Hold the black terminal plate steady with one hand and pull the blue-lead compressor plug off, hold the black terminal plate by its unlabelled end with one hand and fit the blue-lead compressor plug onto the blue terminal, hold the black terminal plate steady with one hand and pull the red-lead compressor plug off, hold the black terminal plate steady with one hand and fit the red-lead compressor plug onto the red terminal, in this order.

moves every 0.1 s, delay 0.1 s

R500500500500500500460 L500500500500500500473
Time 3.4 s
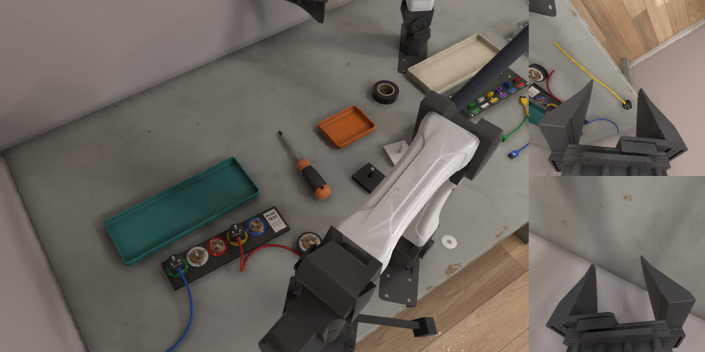C555 R537685504500600500480500402075 L531685305500600499480499402075

R498500493500496501460 L495501503500496500500
R496501482500489503460 L488501508500489500500
R492501468501481506460 L479502513501480501500
R488502456501474508465 L472503516501473501500
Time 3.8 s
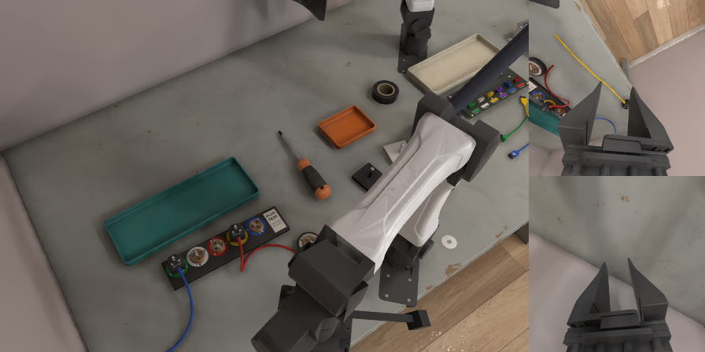C555 R535686497497600499492499400022 L527685308500600500492500400048

R485502449501470509500 L468505519501469501500
R484502446501468510500 L467505521501468501500
R484501446502468510500 L466505522501468502500
R485501446502468510500 L466504522502468501500
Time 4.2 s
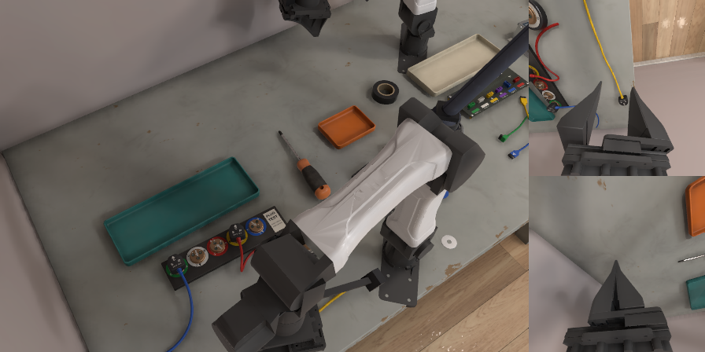C555 R530686478485599497531502405000 L515687315499600501532501405048

R485501445502468510500 L466503522502467501500
R486500445502468511500 L466503522502467501500
R486500444502468511500 L466503522502467501500
R486500444503469511500 L466504522503467500500
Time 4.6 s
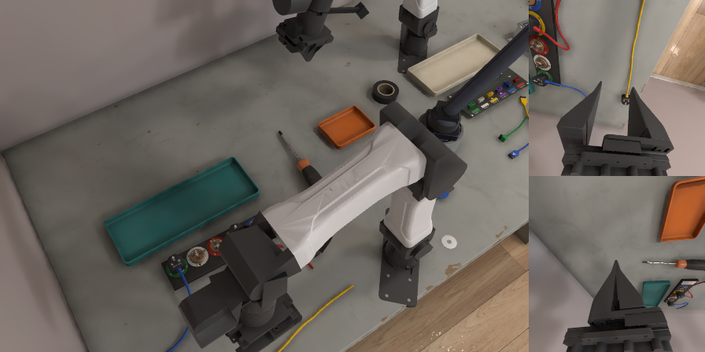C555 R524686457475596491565510425000 L503688323497600502568503427048

R486501445503469512500 L466504522503468500500
R486501445503469512500 L466504522503468500500
R485502444503469512500 L467504522502468500500
R484502443503469513500 L466504522503467499500
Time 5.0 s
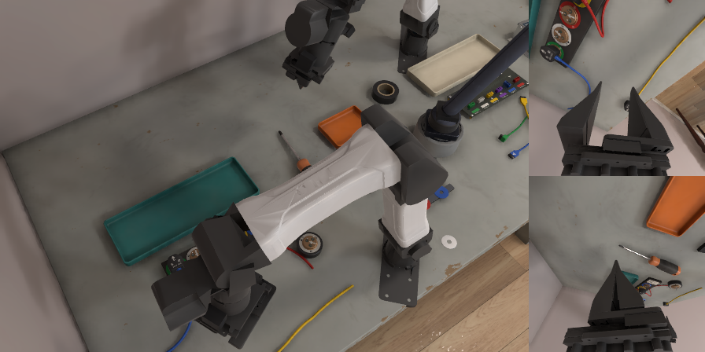C555 R519687437466592482587524456000 L491690331497600504592505460048

R483503443502469513500 L466505521503467499500
R482503442502469514500 L466507522503467499500
R483503442503470514500 L467509522503468499500
R484502441503470514500 L467510521503468499500
